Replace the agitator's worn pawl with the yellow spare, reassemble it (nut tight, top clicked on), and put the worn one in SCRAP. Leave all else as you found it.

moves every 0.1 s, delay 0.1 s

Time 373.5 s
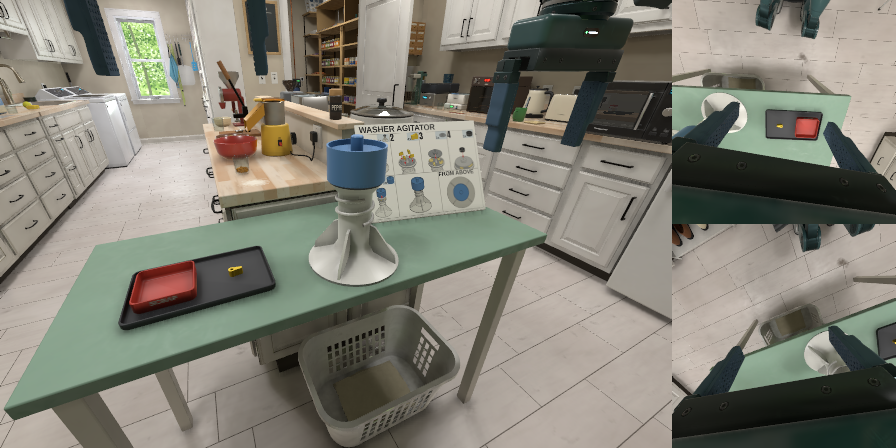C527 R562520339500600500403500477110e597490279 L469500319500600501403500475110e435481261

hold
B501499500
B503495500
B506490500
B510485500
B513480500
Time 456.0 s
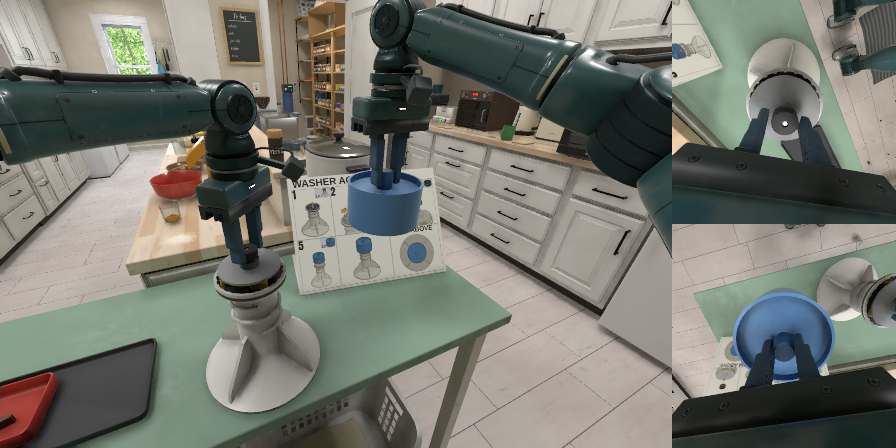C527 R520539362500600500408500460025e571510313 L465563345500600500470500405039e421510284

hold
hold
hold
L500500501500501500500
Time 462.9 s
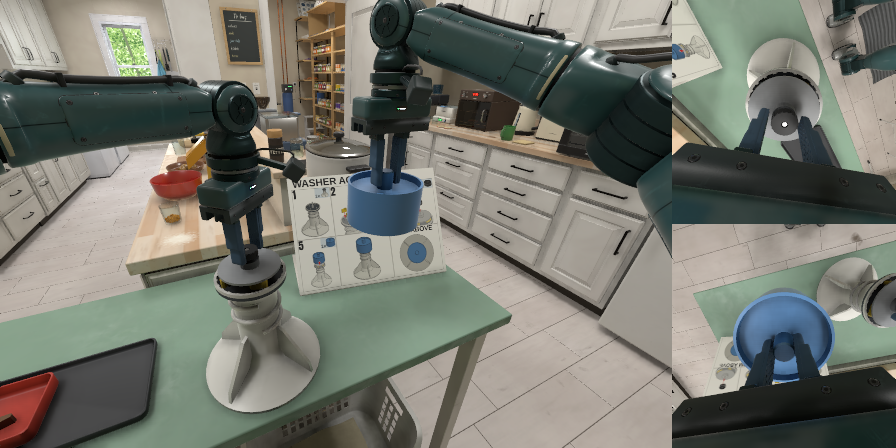C527 R520539362500600500408500460025e571510313 L465563345499600500470500405034e421510285

hold
L500500501501509500500
L500500501500529499500e498501500
L500500501500545499500
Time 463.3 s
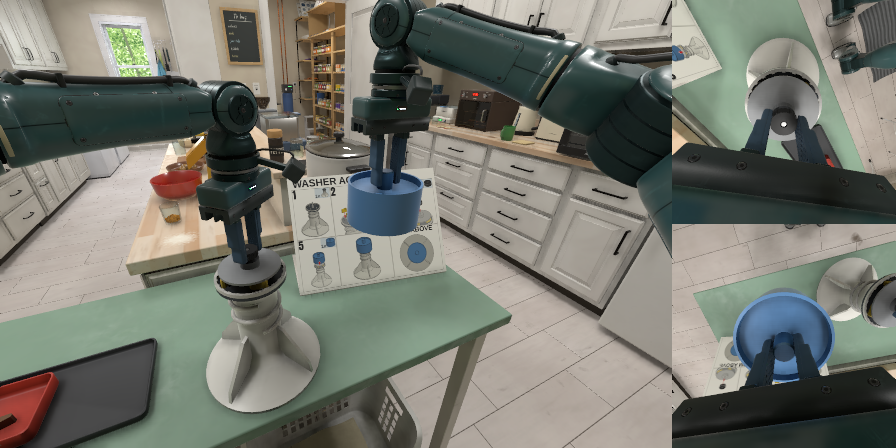C527 R520539362500600500408500460025e571510313 L465563345499600500459500409031e421511285

L500500501500552499500
L500500501500553500500
L500500501499553500500e499506502
L501500501499552500500
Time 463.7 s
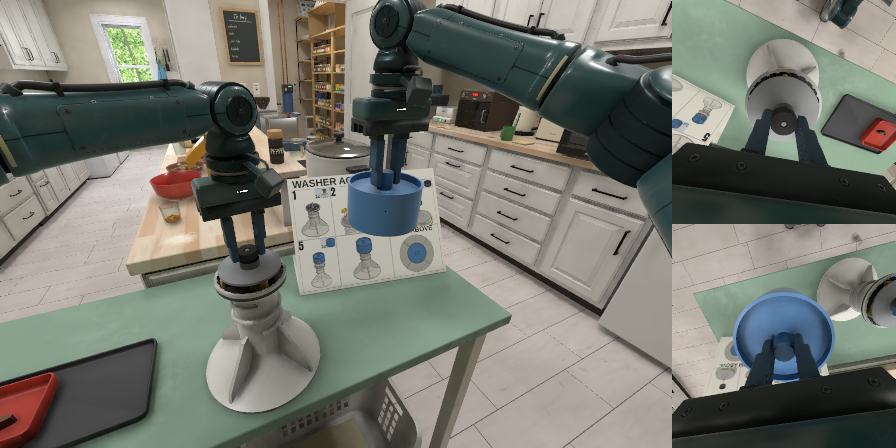C527 R520539362500600500408500460025e571510313 L465563345500600500407500463031e419514286

L501500501499552500500
L501501501500553499500e499505503
L501501501500553499500
L501501501499554499500
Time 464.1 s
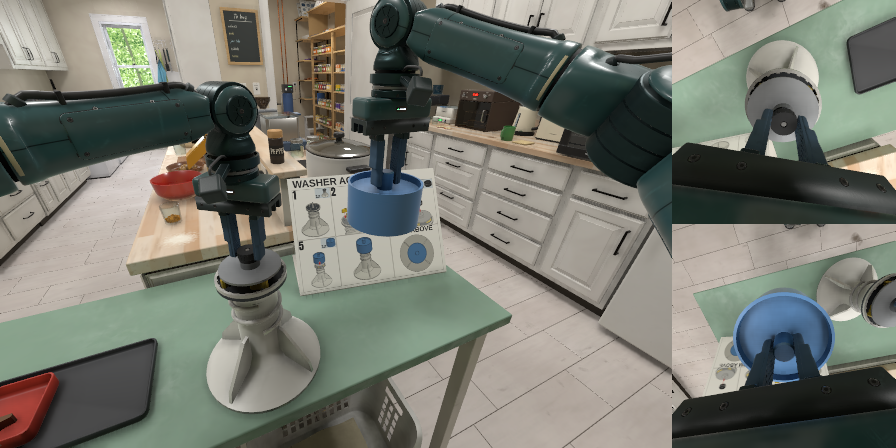C527 R520539362500600500408500460025e571510313 L465563345499600500408499539031e419517287

L502501501499553499500e500506502
L502501501499552499500
L502501501499553499500
L502501500499554499500e499505502
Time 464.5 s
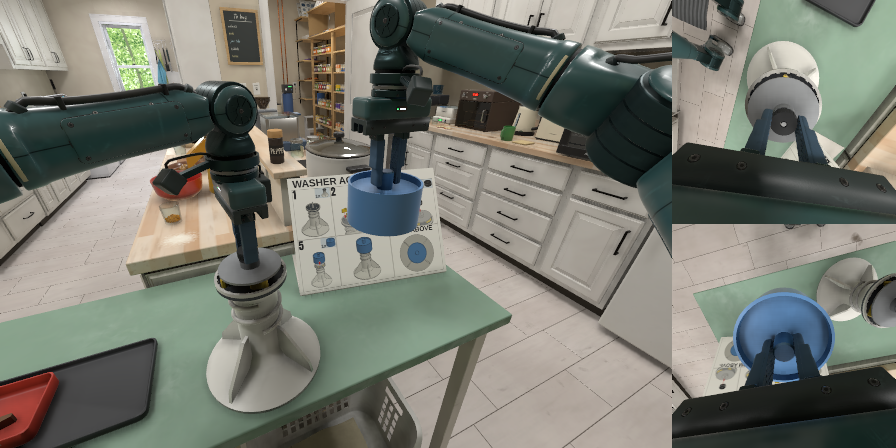C527 R520539362500600500408500460025e571510313 L465563345499600501463499593031e418519288

L502501500499554499500
L502501500498553499500
L502501500498553499500e501505502
L502501500498553500500
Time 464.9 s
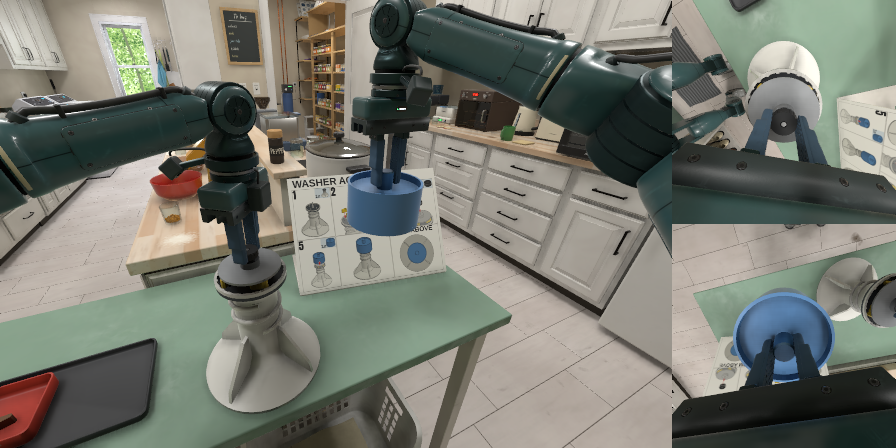C527 R520539362500600500408500460025e571510313 L465563345500600501540499592031e418521288

L502501499499553500500
L502501499499553500500e501504502
L502501499499553500500
L502501499498553500500
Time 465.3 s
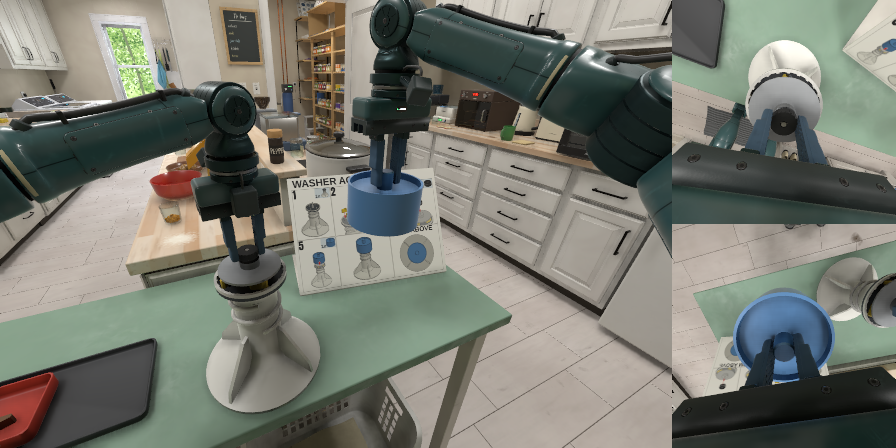C527 R520539362500600500408500460025e571510313 L465563345500600501593500536031e417523289

L502501499498553500500e503502502
L502501499499545500500
L501501499500525500500
hold
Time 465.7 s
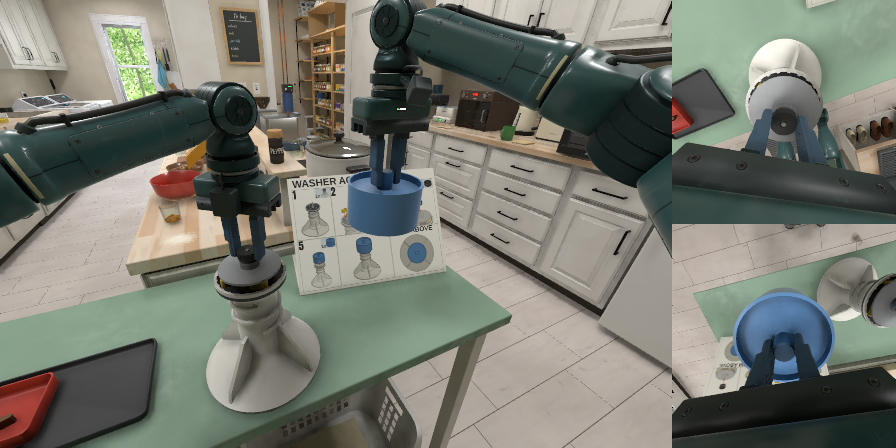C527 R520539362500600500408500460025e571510313 L465563345500600501595501468031e418524289

hold
L501501499500501500510
L501501499500501500508
hold
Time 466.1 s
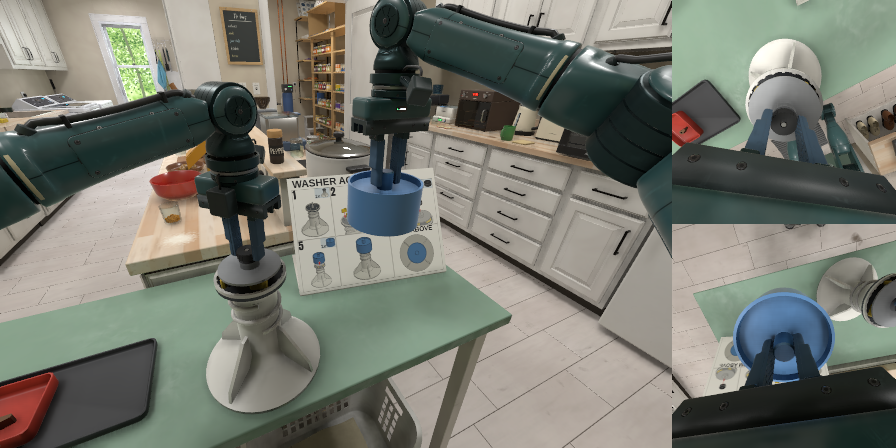C527 R520539362500600500408500460025e571510313 L465564345500600501594501465038e418524289

hold
L500500500500498500500
L500500500500482500500
L500499500500462500500
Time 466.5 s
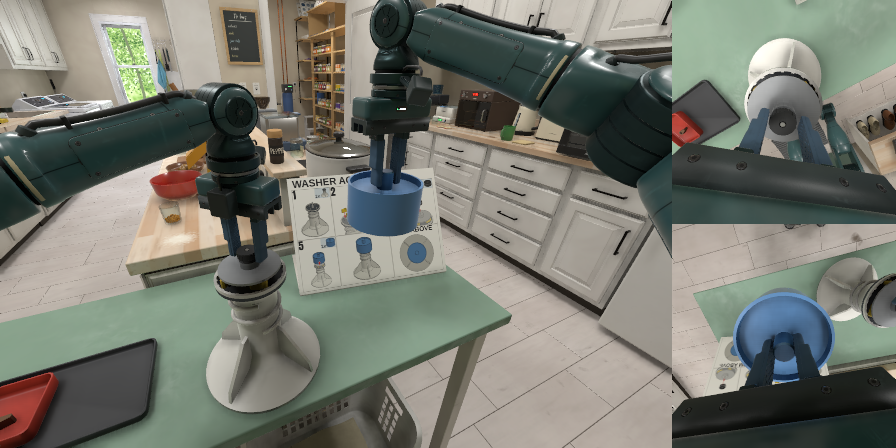C527 R520539362500600500408500460025e571510313 L465564345500600501595501470039e418524289

L500499500500451500500e501495499
L500500500501448500500
L500500500501447501500
L500500500500447501500e502495499
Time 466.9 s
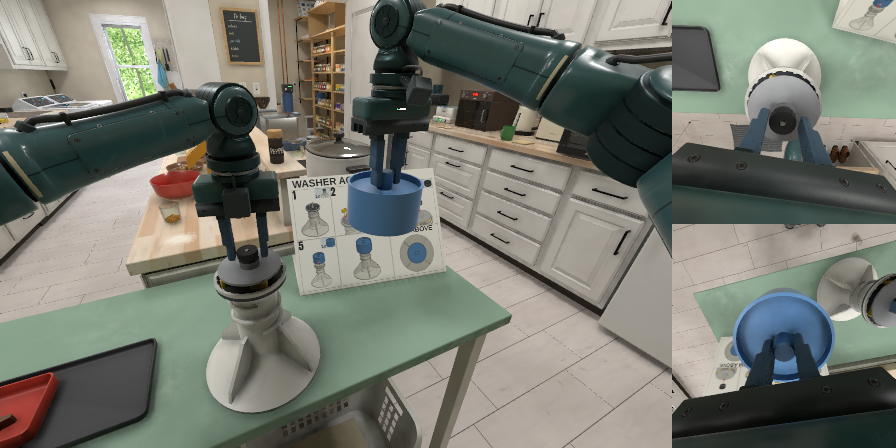C527 R520539362500600500408500460025e571510313 L465564345500600501591500541039e418523289

L500500500500448500500
L500500500501448500500
L500500500501448500500e500494498
L500500500501448501500
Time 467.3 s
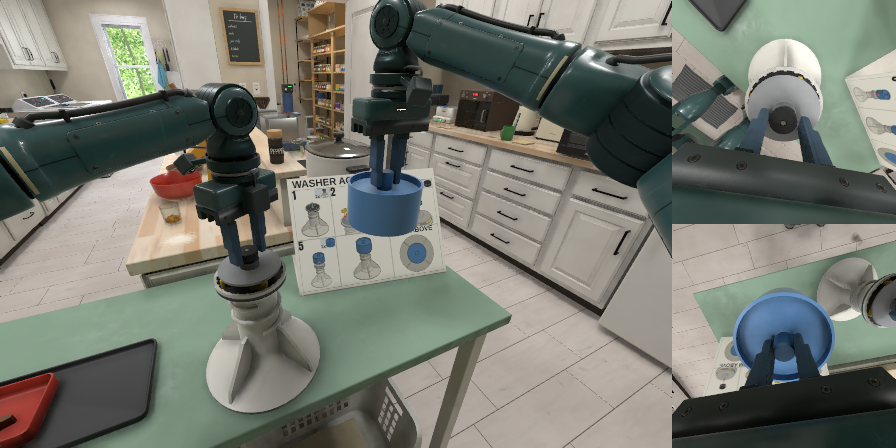C527 R520540362500600500408500460025e571510313 L466564345500600500534500594039e418521288

L500499499500448501500
L500500500500448500500e501495498
L499500500501448500500
L500500500501447500500
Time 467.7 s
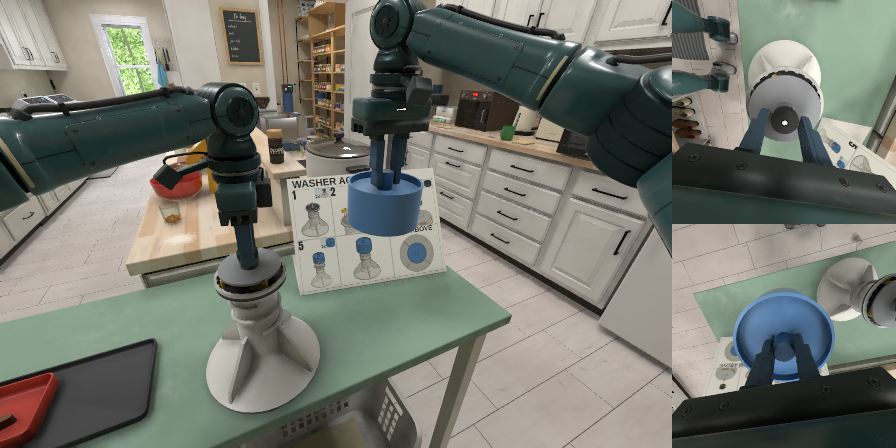C527 R520539362500600500408500460025e571510313 L465564345500600500458500591039e418519287

L500500500500448500500e501495498
L500500500500448500500
L500499500501448501500e502492497
L500500500501447501500
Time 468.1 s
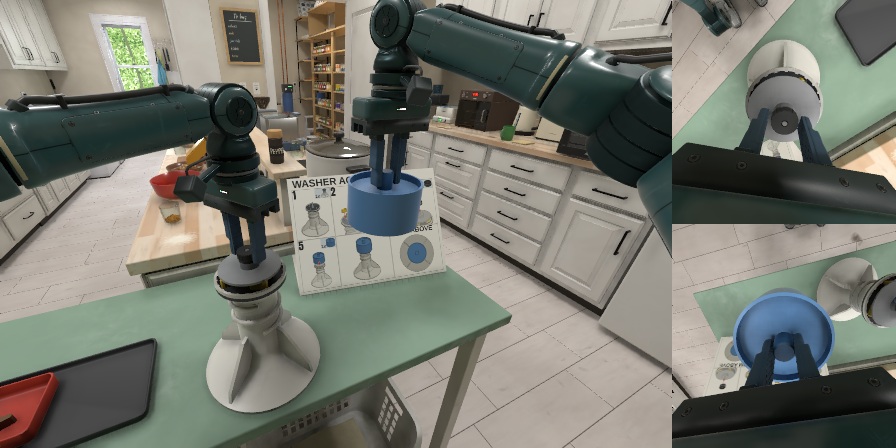C527 R520539362500600500408500460025e571510313 L465564345500600500406500533039e419516287

L500500500501448500500
L500500500501448500500e502492497
L500499500500448500500
L500499500500448500500
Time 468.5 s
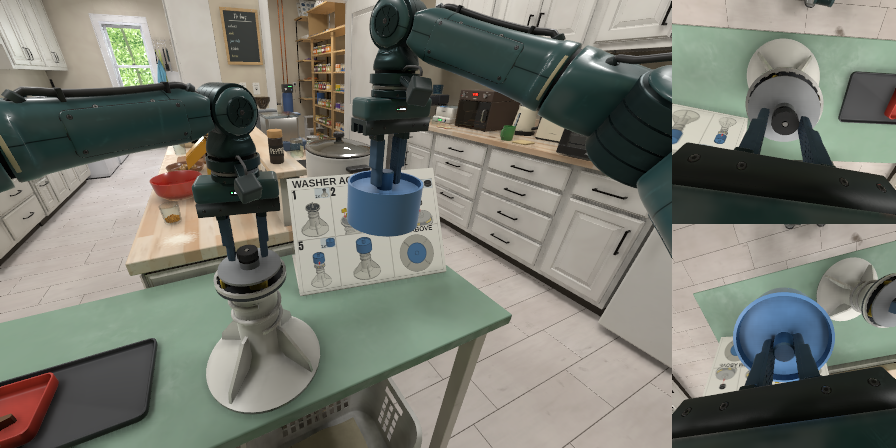C527 R520539362500600500408500460025e571510313 L465564345499600500410500456039e420513286

L500500500501447500500e502492497
L500500500501449500500
L500500499501465500500
L500500500500487500500
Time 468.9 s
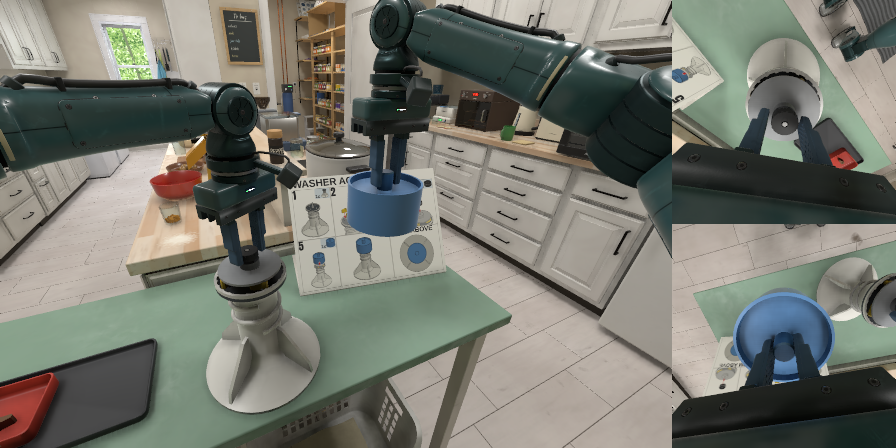C527 R520540362500600500408500460025e571510313 L465564345500600500464500407039e421511285

hold
hold
L500500500500500500461
hold
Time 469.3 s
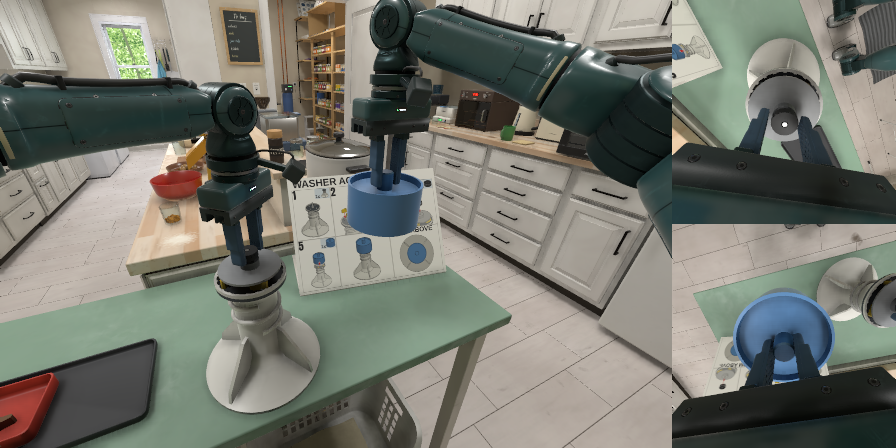C527 R520540362500600500408500460025e571510313 L465564345500600500469500405037e421511285

hold
hold
L500500501500502500500
L500500500500517500500
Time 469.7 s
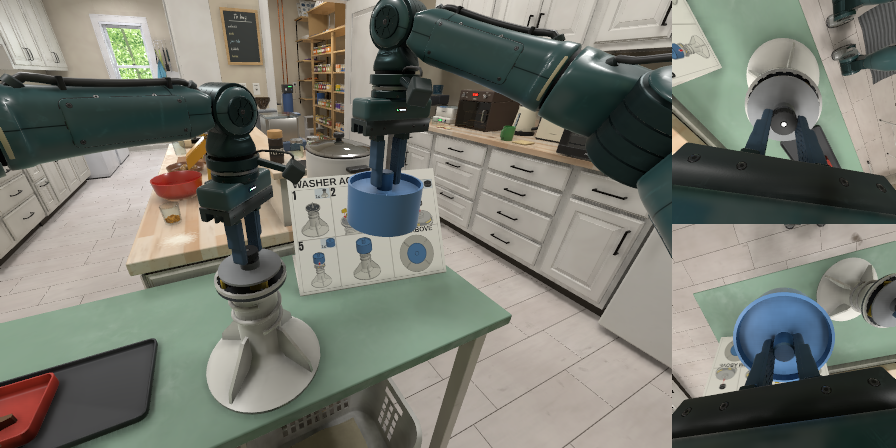C527 R520540362500600500408500460025e571510313 L465564345500600500469500405031e421511285

L500500500500536500500e498503501
L500500501500547499500
L500500501499549499500
L500501501499550500500e499506502
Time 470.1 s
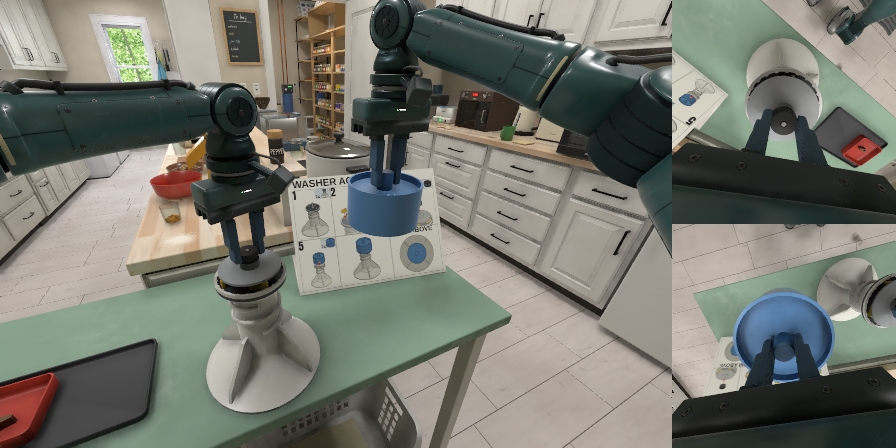C527 R520540362500600500408500460025e571510313 L465564345500600500419500442031e420514286

L501501501500549500500
L501501501500549500500
L501501501500550499500e498506502
L501501501499549499500
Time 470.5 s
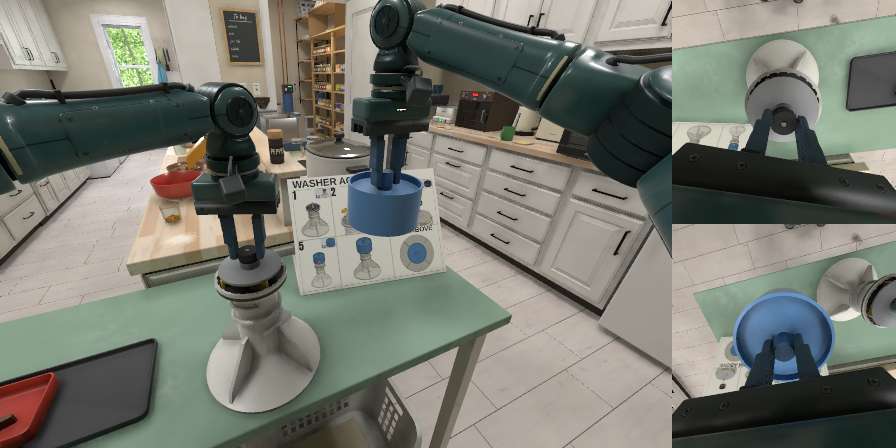C527 R520539362500600500408500460025e571510313 L465563345500600500401500513031e419516286

L501501501499549500500
L501501501499550499500e499505502
L502501501500550499500
L502501501500549499500
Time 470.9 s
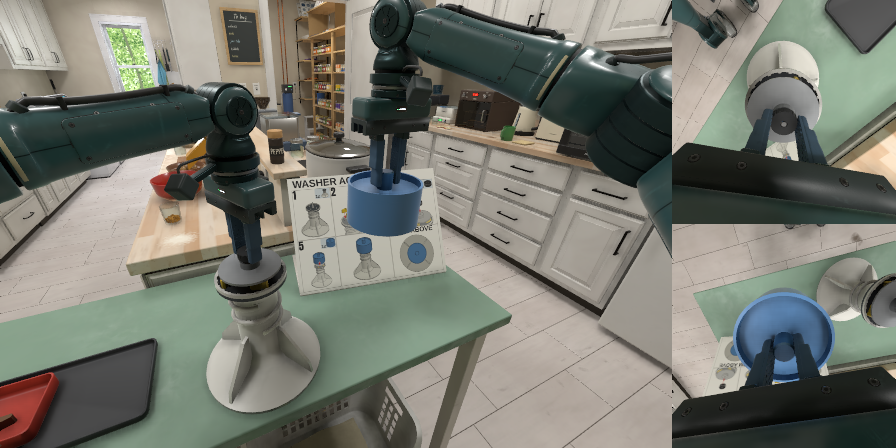C527 R520540362500600500408500460025e571510313 L465564345499600500436499577031e418518287

L502501501499549499500e500505501
L502501500499549499500
L502501500499549499500
L502501500499549499500
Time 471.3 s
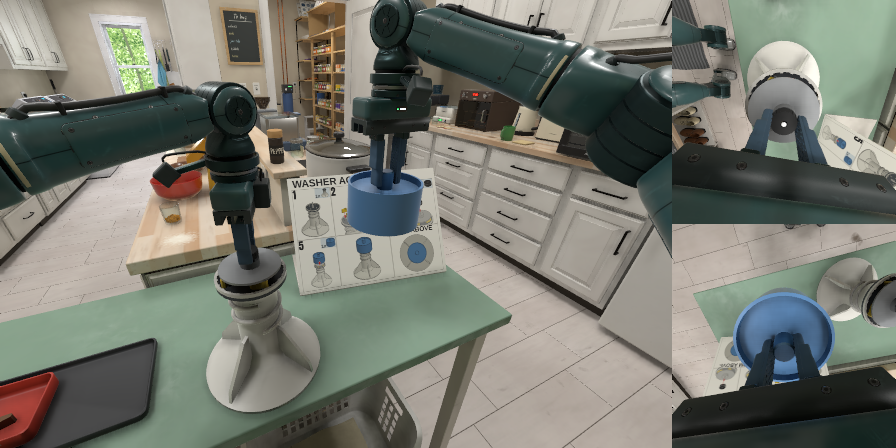C527 R520539362500600500408500460025e571510313 L465563345499600501504499600030e418520288

L502501500499549499500e501503502
L502501500499540500500
L502501500499529500500
L502501500499522500500
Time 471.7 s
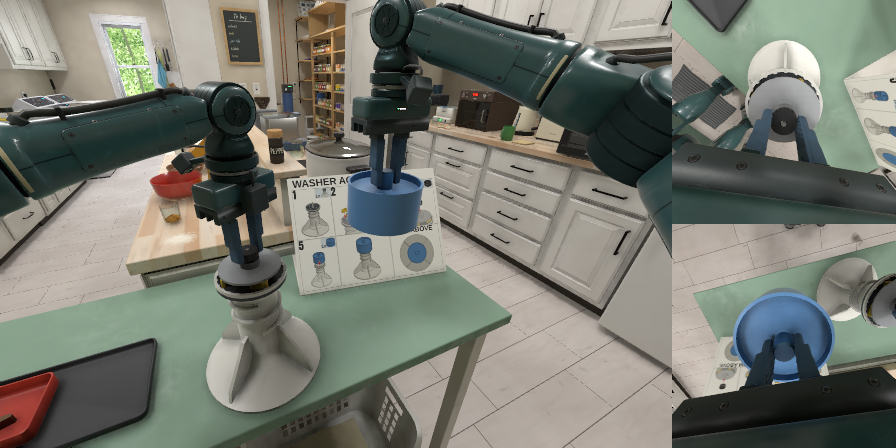C527 R520539362500600500408500460025e571510313 L465563345500600501559499580030e417522288

L502501500499520500500
L502501499499521500500
L502501499499521500500
L502501499499521500500
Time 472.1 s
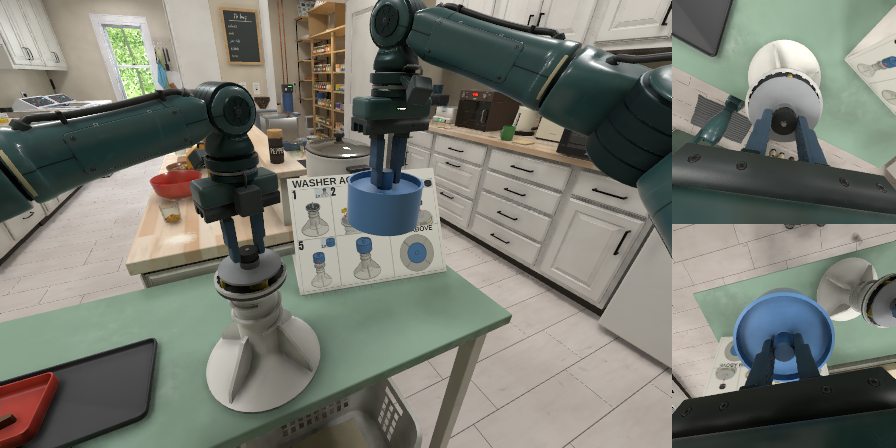C527 R520539362500600500408500460025e571510313 L465563345500600501581499559030e417523289

L502501499499521500500e502499501
L502501499499517501500
L502501499499511501500
L502501499499509500500
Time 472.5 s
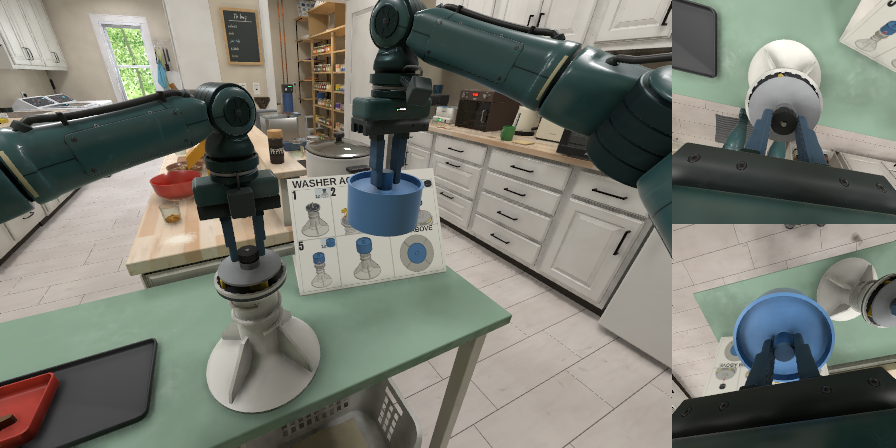C527 R520539362500600500408500460025e571510313 L465564345500600501592500539030e417523289

L500500500500498500500
hold
hold
hold
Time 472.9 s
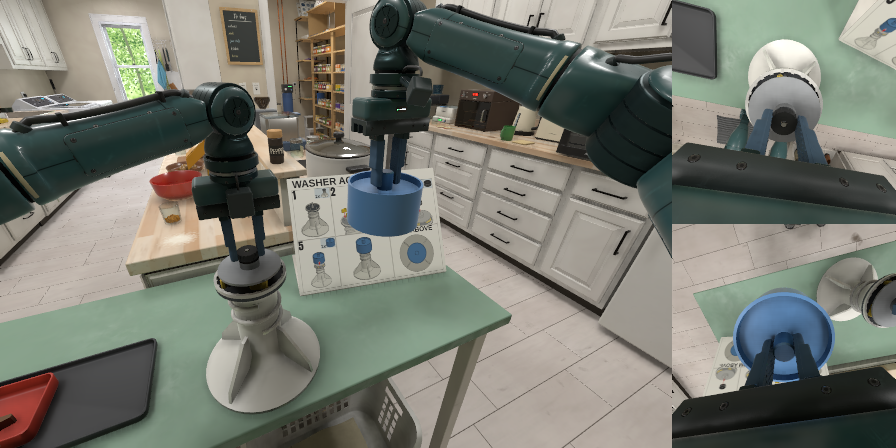C527 R520540362500600500408500460025e571510313 L465563345500600501592499540030e417523289

hold
L501500500500499500513
hold
L500500500
hold
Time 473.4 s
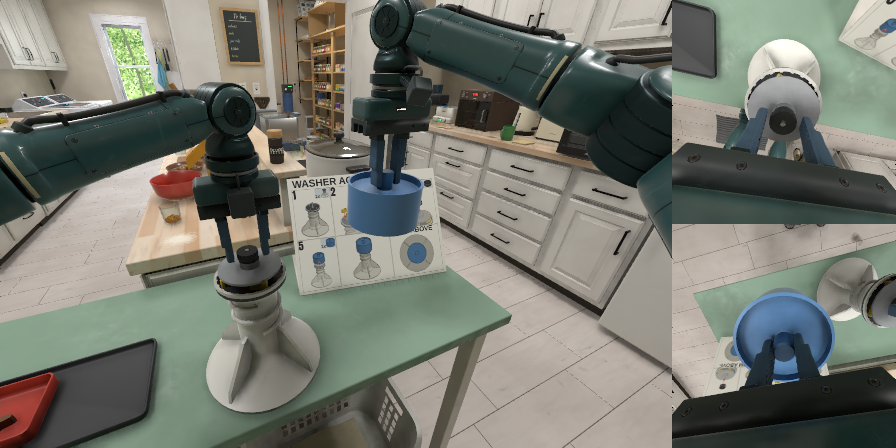C527 R520539362500600500408500460025e571510313 L465564345500600501591499541043e417523289

L499496500
L500485500
R495499498 L499475498
R484499495 L493471495500499500500
